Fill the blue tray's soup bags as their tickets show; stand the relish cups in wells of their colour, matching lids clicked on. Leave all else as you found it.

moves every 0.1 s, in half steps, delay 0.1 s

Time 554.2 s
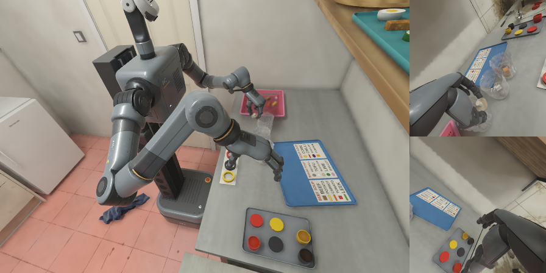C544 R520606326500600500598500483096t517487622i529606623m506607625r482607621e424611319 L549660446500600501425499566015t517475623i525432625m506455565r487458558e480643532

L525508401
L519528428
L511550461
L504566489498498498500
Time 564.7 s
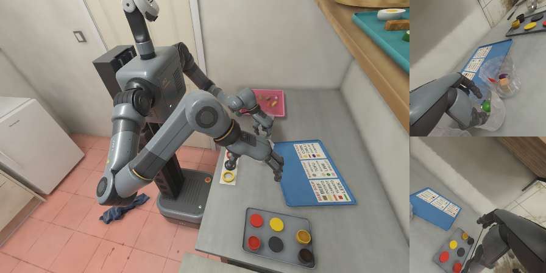C544 R520606326500600500598500483096t517487622i529606623m506607625r482607621e424611319 L555677426500600500418500558018t516478623i526430625m506456571r487460564e488648514

Lm500500502
L500496500
L500476500
L502452502
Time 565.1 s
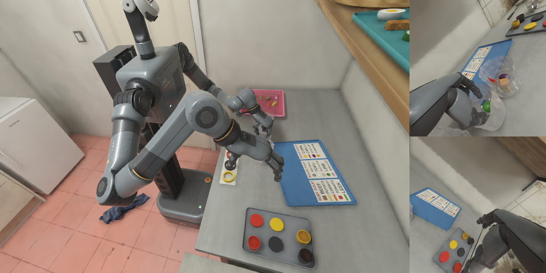C544 R520606326500600500598500483096t517487622i529606623m506607625r482607621e424611319 L555676426500600500418500558018t516478623i526430625m506456575r487460566e488648514

L509432518
L517424540t501498500i500503500
L534446571i500504499
L546482597t501493499i500507498m500500498r500500498
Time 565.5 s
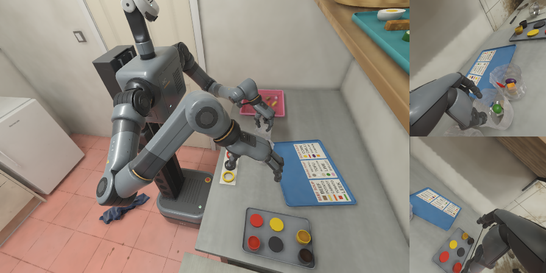C544 R520606326500600500598500483096t517487622i529606623m506607625r482607621e424611319 L557663430500600500418500558017t516477623i526431625m506456575r487460566e491646515

L552500611t500501500i500501500m500500499r500500501
L553504613500502500500t500497500i500503500r500499500
L553504613t499501501i500498501m500500501r500500501
L554504611t500497500i500501500
